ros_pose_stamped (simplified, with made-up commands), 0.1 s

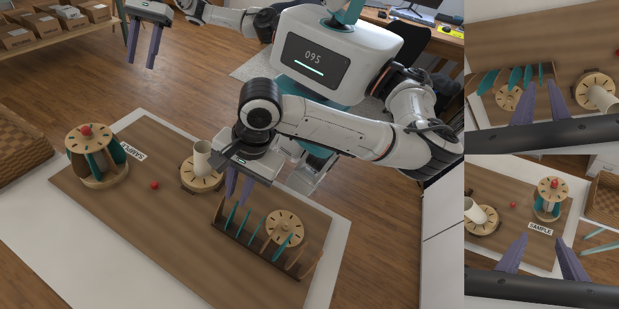R 481 -374 282, 52 26 -81, 44 -90 0, 56. L 546 116 194, 0 0 -100, 23 -97 0, 24. Base. Camera 792 270 656, -53 -41 -75, -70 70 11
right_pose: {position: {x: 0.4812, y: -0.3743, z: 0.2821}, orientation: {x: -0.928, y: -0.213, z: -0.298, w: 0.069}}
right_gripper: {position: 0.0558}
left_pose: {position: {x: 0.5462, y: 0.1155, z: 0.1937}, orientation: {x: 0.993, y: 0.115, z: 0.001, w: 0.001}}
left_gripper: {position: 0.0238}
base: {forward: 0.0000, left: 0.0000, turn_left: 0.000}

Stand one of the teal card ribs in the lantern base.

right_pose: {position: {x: 0.4815, y: -0.3743, z: 0.2820}, orientation: {x: -0.928, y: -0.213, z: -0.297, w: 0.069}}
left_pose: {position: {x: 0.5476, y: 0.1142, z: 0.1697}, orientation: {x: 0.993, y: 0.116, z: 0.001, w: 0.000}}
